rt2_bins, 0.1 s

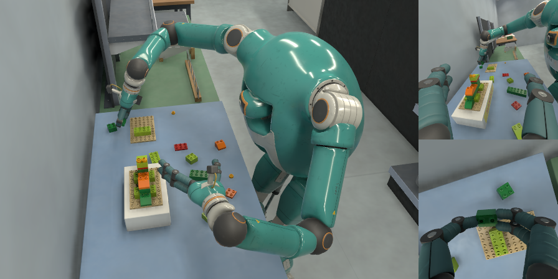R 507 -343 76, 34 -17 -93, -51 -86 -2, 26, tips 0 -23 129, 12 19 130, -12 19 130. L 445 163 245, -5 -100 -7, -97 6 -24, 126, tips 0 75 145, 12 -74 147, -12 -74 147. Base. Camera 717 828 907, -34 -70 -63, -90 44 0

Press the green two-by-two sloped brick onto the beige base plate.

0 122 123 128 110 136 154 233 128 128 128 128 128 128 128 128 128 128 128 128 128 128 128 0 128 128 128 128 128 128 128 128 128 128 128 128
